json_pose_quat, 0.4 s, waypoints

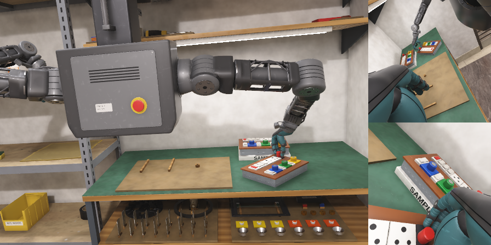R 477 -548 68, -2 -1 -100, 95 32 -2, 30, tips 15 24 124, 24 69 125, 6 70 125, -10 40 66. L 261 382 419, 2 1 -100, -18 98 0, 96, tips 15 12 123, 21 -106 124, 4 -106 125, -13 -107 122. Base. Camera -923 -302 538, 97 13 -21, 12 -99 -8
{"right": {"position": [0.477, -0.548, 0.068], "rotation": [0.005, -0.585, -0.811, 0.008], "gripper": 0.030, "thumb": [0.015, 0.024, 0.124], "index": [0.024, 0.069, 0.125], "middle": [0.006, 0.070, 0.125], "ring": [-0.010, 0.040, 0.066]}, "left": {"position": [0.261, 0.382, 0.419], "rotation": [0.010, -0.091, 0.996, 0.003], "gripper": 0.096, "thumb": [0.015, 0.012, 0.123], "index": [0.021, -0.106, 0.124], "middle": [0.004, -0.106, 0.125], "ring": [-0.013, -0.107, 0.122]}, "base": [0.000, 0.000, 0.000]}

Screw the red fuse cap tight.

{"right": {"position": [0.480, -0.548, 0.069], "rotation": [0.006, -0.331, -0.944, 0.005], "ring": [-0.010, 0.040, 0.065]}}
